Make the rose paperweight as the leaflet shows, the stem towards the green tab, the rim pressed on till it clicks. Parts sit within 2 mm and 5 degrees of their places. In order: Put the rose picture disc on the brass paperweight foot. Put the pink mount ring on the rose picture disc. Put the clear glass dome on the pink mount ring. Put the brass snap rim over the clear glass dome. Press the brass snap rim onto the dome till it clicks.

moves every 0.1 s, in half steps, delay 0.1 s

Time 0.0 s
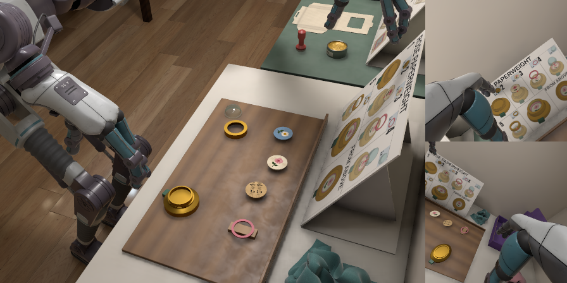C543 R447637391500600501588500452119t521486652i530630654m506630655e332644372 L572637482500600500412500548119t522514652i530370654m506370654e532638594

hold
L494502497500502500500t500497501i500503501m500504500
L488506490500504500500t500493501i500507501m500507500
L472516480500510500500t500490501i500510501m500510500
L457524469500516500500t500490500i500510500m500510500
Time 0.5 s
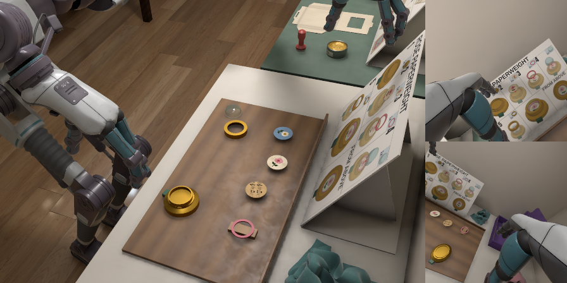C543 R447637391500600500588500452119t521486652i530630654m506630655e332644372 L570637481500600500413500550111t522508653i530377655m506375654e532639593

L443532458500520500500t500490500i500509500m500511500
L433538450500522500500t500490500i500509500m500511500
L428546447500524500500t500490500i500510500m500511500e499524479
L429548449500526500500t500489500i500510500m500510500
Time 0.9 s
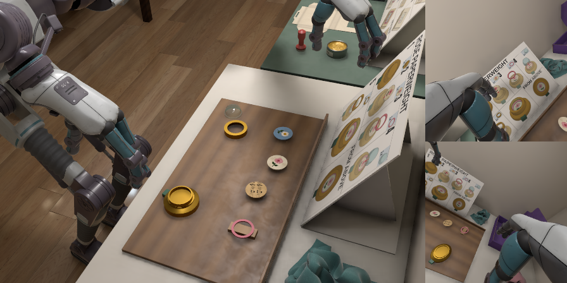C543 R447637391500600500588500452119t521486652i530630654m506630655e332644372 L557645471500600500422500562085t522495653i530389655m506390654e532644590

L430550450501526501500t500489500i500510500m500510500
L432556452500526503500t500496500i500501500m500501500
L436560453499526501500t500484499i500510499m500506499
L437564455499526501500t499500500i500502500m500503500
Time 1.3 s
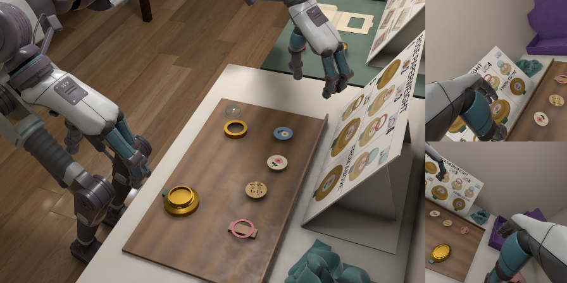C543 R447637391500600501588500452119t521486652i530630654m506630655e332644372 L542656461500600500436500576066t522484653i530398655m506398654e531650585

L442568456499526501500t500501500m500501500e492536483
L446574461500526500500t500504500i500499500m500500501
L451580466500526500500m500501500
L460586472499524501500
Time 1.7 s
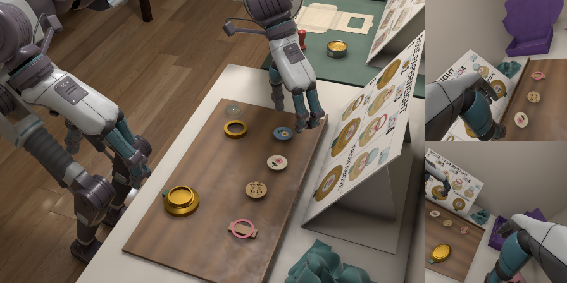C543 R447637391500600500588500452119t521486652i530630654m506630655e331644372 L530672452501600501452500588060t521482653i530402655m506401655e530658580

L472586480499522501500
L482578487499522501500e488538508
L490560493499516501500e491526511
L496540498499510501500
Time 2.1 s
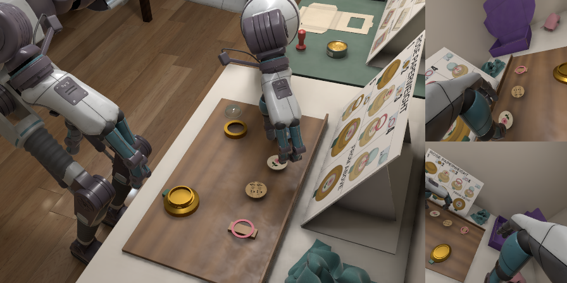C543 R447637391500600501588500452119t521486652i530630654m506630655e331644372 L524689447500600500467500594059t521482653i530402655m506402654e527668580

L500520500500506500500
hold
L500502500
hold
hold
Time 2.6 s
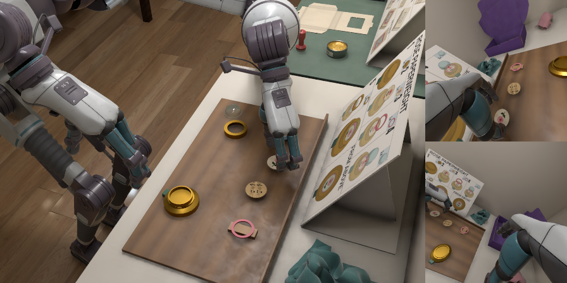C543 R447637391500600501588500452119t521486652i530630654m506630655e331644372 L524693447500600500471500596059t521482653i530402655m506402654e526671581

L500502503
L500506503
L498510504
L498510504
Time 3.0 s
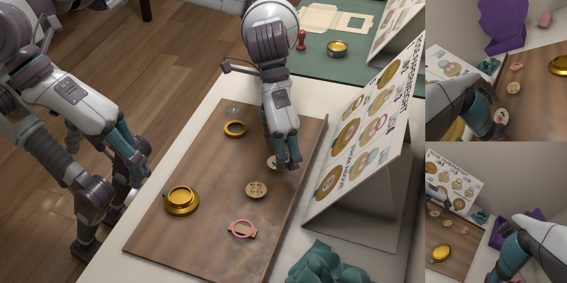C543 R447637391500600501588500452119t521486652i530630654m506630655e331644372 L524694448500600500471500596059t521482653i530402655m506402654e526671582

L498510507
L498510507
L498510504
L500512500
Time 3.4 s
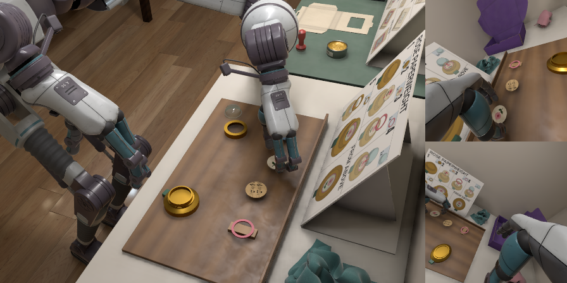C543 R447637391500600501588500452119t521486652i530630654m506630655e331644372 L524696449500600500470500596059t521482653i530402655m506402654e525672583

L500512500
L500512500
L500510500
L500510500
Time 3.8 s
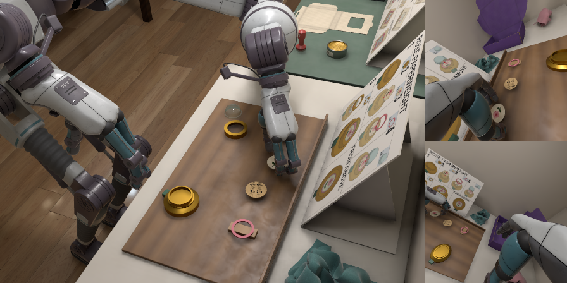C543 R447637391500600501588500452119t521486652i530630654m506630655e331644372 L524699449500600500471500596059t521482653i530402655m506402654e525674584

L500510500
L500508500
L500508500
L500508500
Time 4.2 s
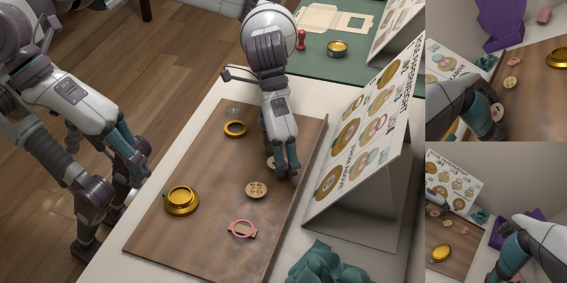C543 R447637391500600501588500452119t521486652i530630654m506630655e331644372 L524701449500600500471500596059t521482653i530402655m506402654e524675584

L500508500
L500500500
hold
hold
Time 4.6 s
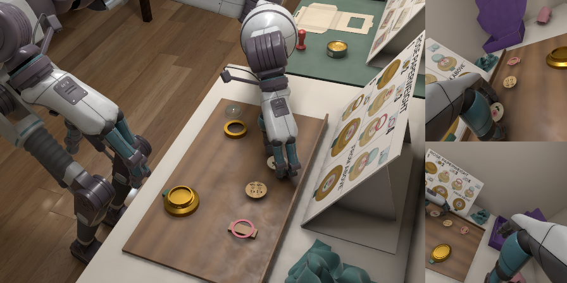C543 R447637391500600501588500452119t521486652i530630654m506630655e331644372 L524701449500600500470500596059t521482653i530402654m506402654e524675584

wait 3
Lt500497500i500503500m500503500
Lt500495500i500505500m500505500
Lm500505500
Lt500496500i500505500m500505500
Lt500497500i500505500m500505500
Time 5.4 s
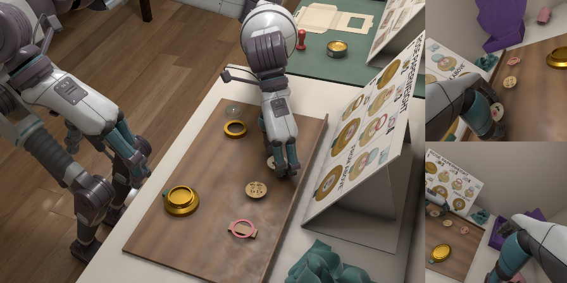C543 R447637391500600501588500452119t521486652i530630654m506630655e331644372 L524701449500600500470500596051t522478653i530406655m506407654e524675584

Lt500497500i500505500m500505500
Lt500497500i500505500m500505500
Lt500496500i500505500m500505500
Lt500501500i500505500m500499500
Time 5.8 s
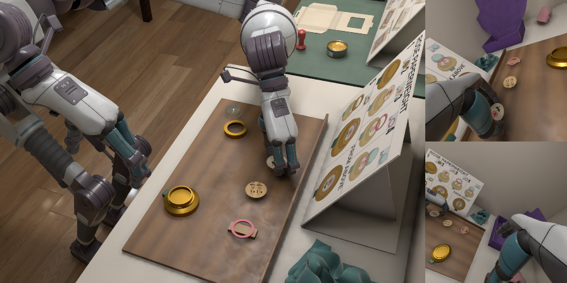C543 R447637391500600501588500452119t521486652i530630654m506630655e331644372 L524701449500600500470500596042t522475653i530411655m506413655e524675584

Lt500498500i500502500m500501500
Lt500494499i500503499m500502499
Lt500489498i500505498m500503499
Lm500503499
Li500506499m500504499
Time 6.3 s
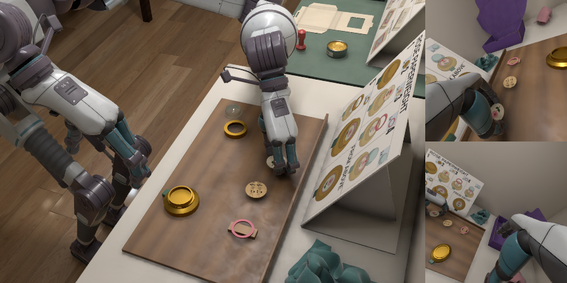C543 R447637391500600501588500452119t521486652i530630654m506630655e331644372 L524701449500600500470500596041t522474653i530413654m506413654e524675584

hold
hold
L500490500t501491499
L497478500500502500500
L489462494500512500500
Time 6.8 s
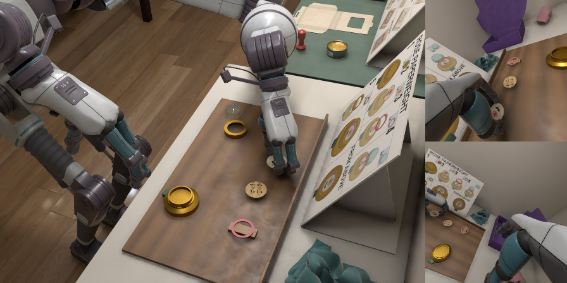C543 R447637391500600501588500452119t521486652i530630654m506630655e331644372 L524700449500600500470500596040t522474653i530413654m506413654e524675584

L478452488500526500500
L454456478500542500500
L433470470500554500500
L420484463499560501500
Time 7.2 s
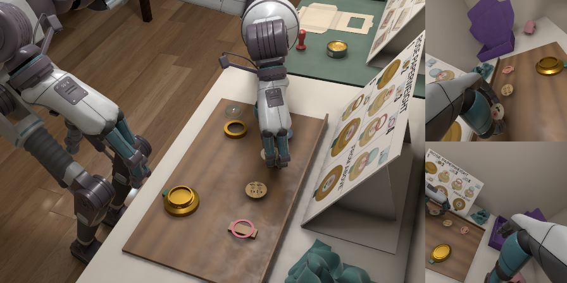C543 R447637391500600500588500452119t521486652i530630654m506630655e331644372 L518692447500600500489500599040t522474653i530413654m506414654e526671580

L417494463500560503500
L416498461501560501500e496496435
L416500461501560501500
L416500461501560501500
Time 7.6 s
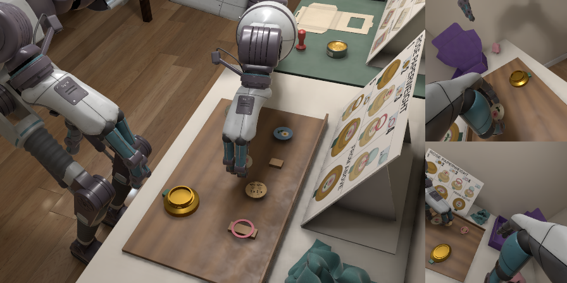C543 R447637391500600500588500452119t521486652i530630654m506630655e332644372 L501689439501600500533500594040t522474653i530413654m506414654e526670568

L416502461501560501500
L416500461499558501500
L417500463499558501500
L429502469501552501500
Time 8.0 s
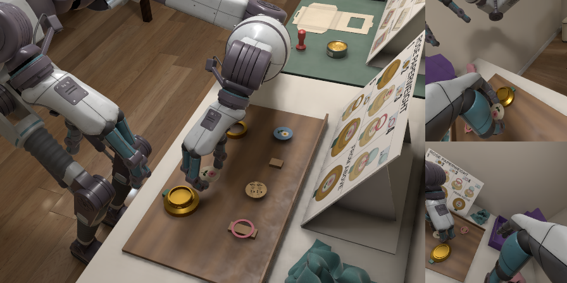C543 R447637391500600500588500452119t521486652i530630654m506630655e332644372 L483689430500600499571500571040t522474653i530413654m506414654e522670550

L441502473503542500500e478490430
L459502481500528500500e484490452
L475502488500518500500
hold
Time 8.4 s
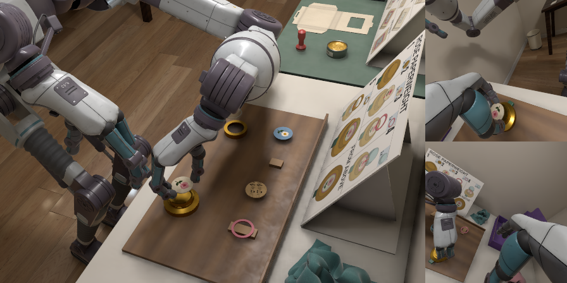C543 R447637390500600500588500452119t521486652i530630654m506630655e331644372 L470690424500600500590500545040t522474653i530413654m506414654e517669535

hold
L500500500
hold
L500500500
hold
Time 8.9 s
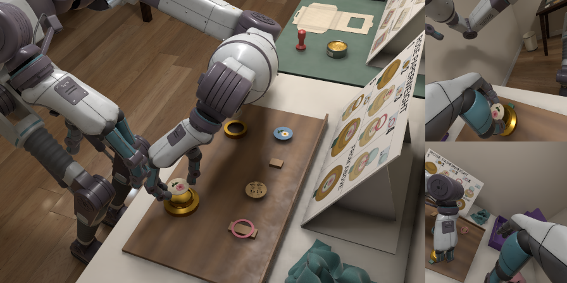C543 R447637391500600501588500452119t521486652i530630654m506630655e331644372 L468690424500600500591500541040t522474653i530413654m506414654e517669534

L501502501
L501508501500502500500
L504510502
L504510502
L503510503
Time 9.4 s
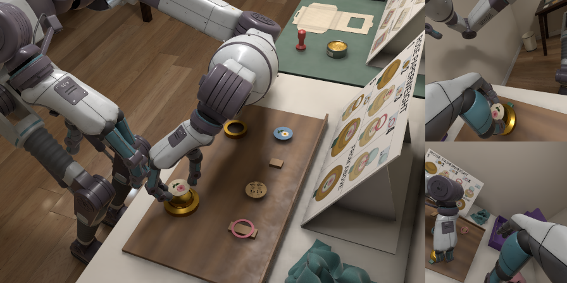C543 R447637391500600501588500452119t521486652i530630654m506630655e331644372 L469691424500600500591500541040t522474653i530413654m506414654e516670534

L501512501
L500510500
L499508499
L500506500
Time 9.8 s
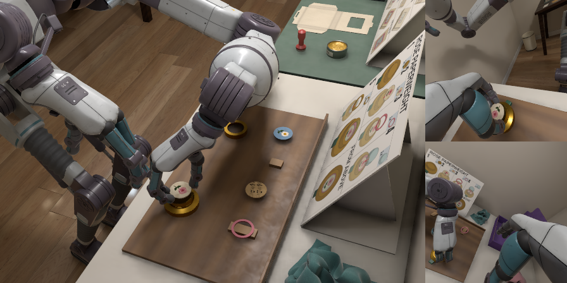C543 R447637391500600501588500452119t521486652i530630654m506630655e331644372 L469694424500600500591500541040t522474653i530413654m506414654e516671535

L500500500
hold
hold
hold
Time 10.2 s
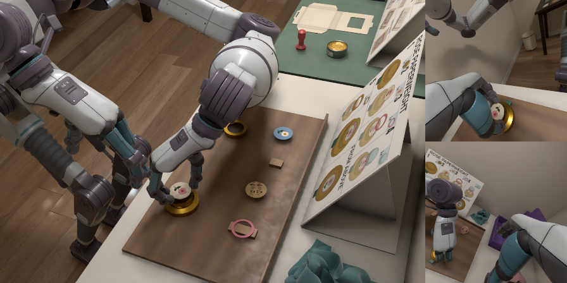C543 R447637391500600501588500452119t521486652i530630654m506630655e331644372 L469694424500600500591500541040t522474653i530413654m506414654e516671535

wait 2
L500498497500502500500
L499498496
hold
Lt500492499i500504500m500502500
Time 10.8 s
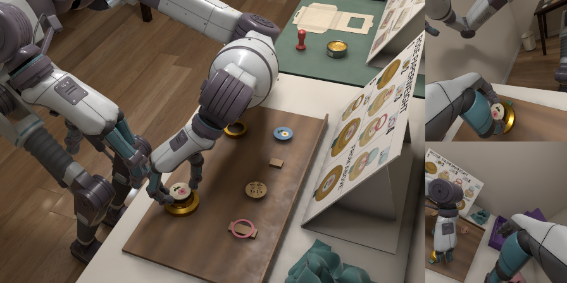C543 R447637391500600501588500452119t521486652i530630654m506630655e331644372 L469694424500600500592500540040t522474653i530413654m506414654e516671534

L500500500t500497500i500501500m500501500
Lt500501500i500500499m500500499
Lm500500499
Lt500501500i500499500m500499500
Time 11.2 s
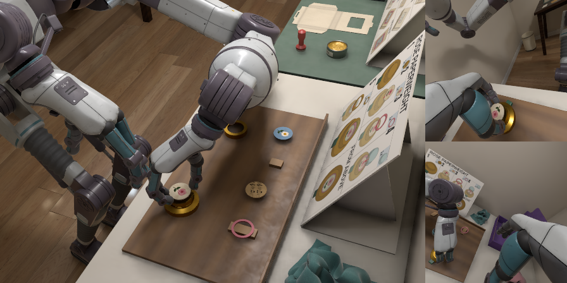C543 R447637391500600501588500452119t521486652i530630654m506630655e331644372 L469694424500600500592500540042t522476653i530412654m506413654e516671534

Lt500501500
Lt500503499i500496500m500496500
Lt500504500i500496500m500496500
Lt500502500m500495500
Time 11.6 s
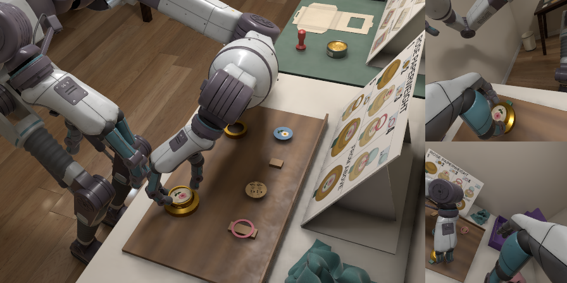C543 R447637391500600501588500452119t521486652i530630654m506630655e331644372 L469694424500600500592500540047t522478653i530409654m506410654e516671534

Lt500499500i500498500
hold
Lt500499500
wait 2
L503492497500498500500i500499500m500499500
L509482495500496500500
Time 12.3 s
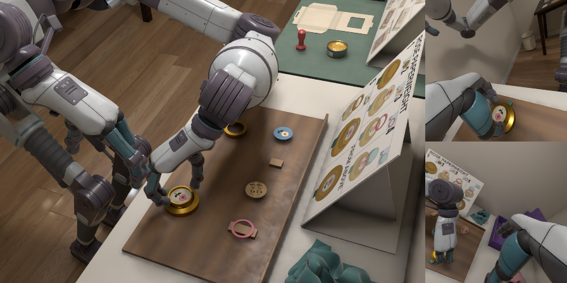C543 R447637391500600501588500452119t521486652i530630654m506630655e331644372 L469694424500600500592500540051t522478653i530407654m506406654e516671534

L523480484500486500500
L540486473500476500500
L556492463500468500500
L563496459500464500500
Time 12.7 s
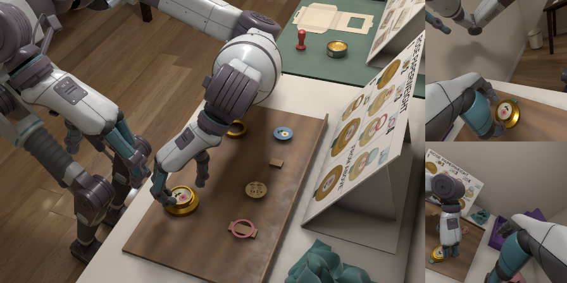C543 R447637391500600500588500452119t521486652i530630654m506630655e331644372 L474690420500600500587500549052t522478653i530406654m506405654e517669533

L566498456499462499500e507484502
L566500456499462499500e506484500
L566502456499462499500e503488497
L565506458499462499500e502492496
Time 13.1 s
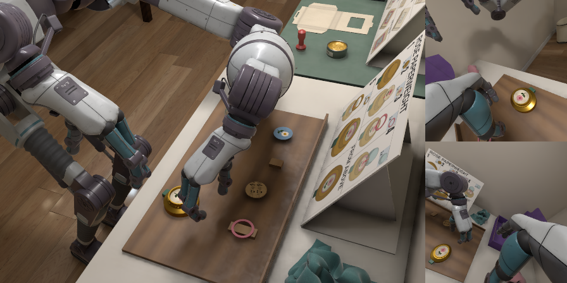C543 R447637391500600500588500452119t521486652i530630654m506630655e331644372 L488690411500600501571500571052t522478653i530406654m506405654e518666533

L557514462499466499500e500496497
L546520470497470497500
L527522482497478497500
L510520493497488500500
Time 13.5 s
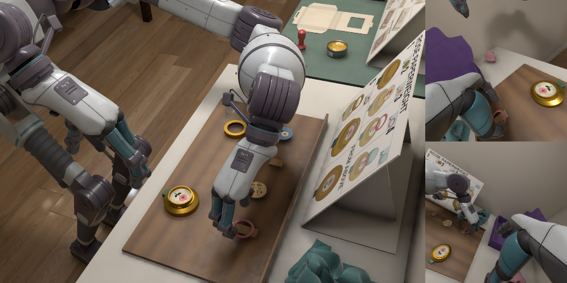C543 R447637391500600500588500452119t521486652i530630654m506630655e331644372 L500692403499600501550499586052t522478653i530406654m506405654e517665532

hold
L500504500499498499500
hold
hold
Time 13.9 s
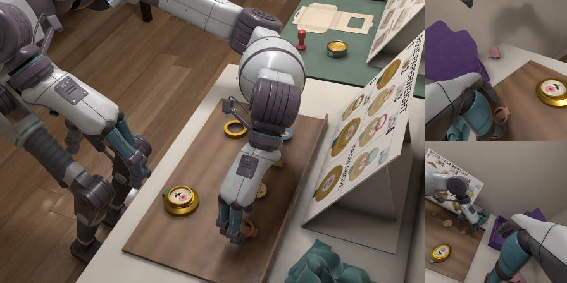C543 R447637391500600501588500452119t521486652i530630654m506630655e331644372 L501695402500600500545500589052t522478653i530406654m506405654e517666532

L501512501
L503524503
L503526503
L501520501
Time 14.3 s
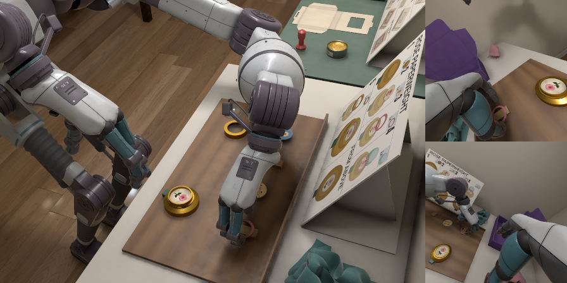C543 R447637391500600501588500452119t521486652i530630654m506630655e331644372 L502697402500600500545500589052t522478653i530406654m506405654e517668533

L500514500
L500510500
hold
hold
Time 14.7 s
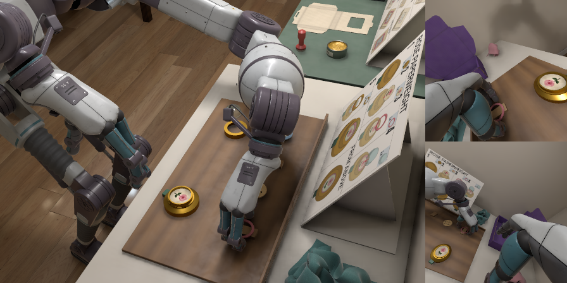C543 R447637391500600501588500452119t521486652i530630654m506630655e331644372 L502701402500600500545500589052t522478653i530406654m506405654e517669534

L500500500t500498500i500501500m500502500
Lt500495500i500504500m500505500
Lm500505500
Lt500496500i500504500m500505500
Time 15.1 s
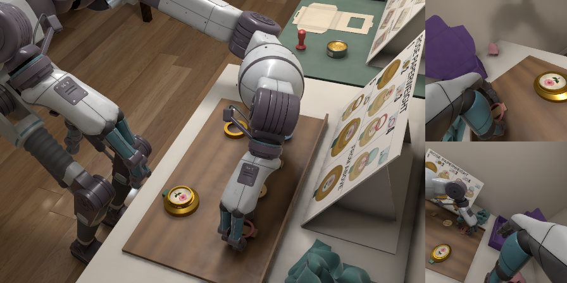C543 R447637391500600501588500452119t521486652i530630654m506630655e331644372 L502701403500600500545500589046t522475653i530408654m506409654e516670534

Lt500496500i500504500m500505500
Lt500501500i500504500m501500500
Lt500499500i499500500m500501500
Lt500494499i500501500m500501499
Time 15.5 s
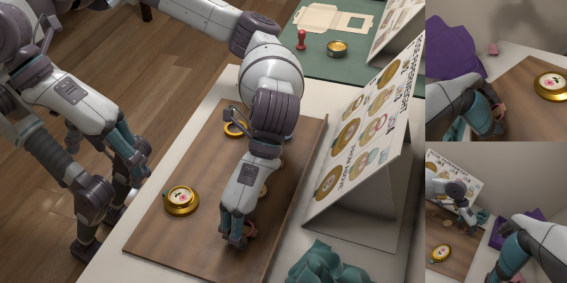C543 R447637391500600501588500452119t521486652i530630654m506630655e331644372 L502701403500600500545500589043t522475653i530412655m506411655e516670534

Lt500490498i500503499m500503499
Lt500490498i500505499
Li500506499m500505499
hold
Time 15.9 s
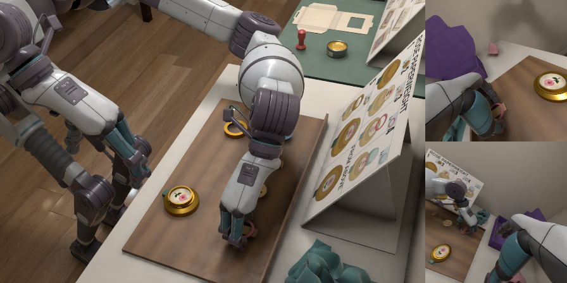C543 R447637391500600501588500452119t521486652i530630654m506630655e331644372 L502701403500600500545500589040t522472653i530411654m506411654e516670534

hold
L500488500
L497474503
L484458510500506500500
L467450523500512500500e511476506
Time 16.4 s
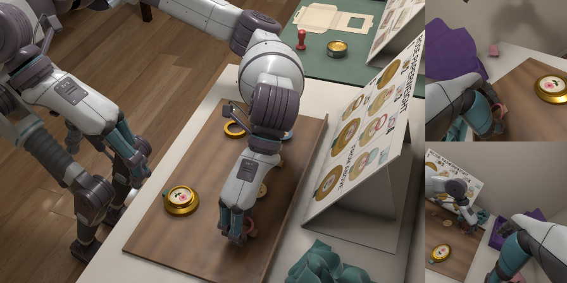C543 R447637391500600501588500452119t521486652i530630654m506630655e331644372 L501697403500600500546500589040t522473653i530412654m505412655e517668534

L441456540500518500500e512484516
L420474552500522500500e508502523
L409492559501524501500e504516524
L411500560501524501500e502518523
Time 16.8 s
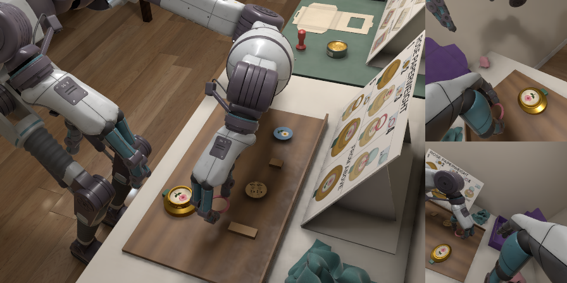C543 R447637391500600501588500452119t521486652i530630654m506630655e331644372 L487689412501600499558500582040t522473653i530412654m505412654e519666537

L417506555501522501500e501518518
L428508546501518501500
L453512531503512503500
L474514516503508503500
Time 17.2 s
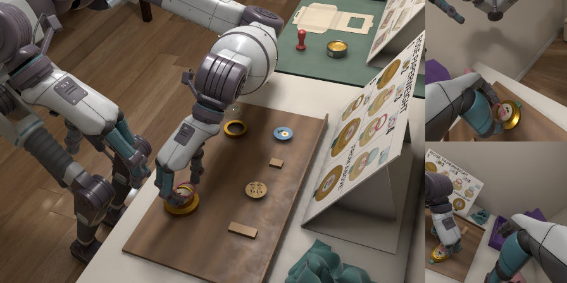C543 R447637391500600501588500452119t521486652i530630654m506630655e331644372 L471690423501600499569500573040t522473653i530412654m505412654e520670542

L491510505
L497504500
hold
hold
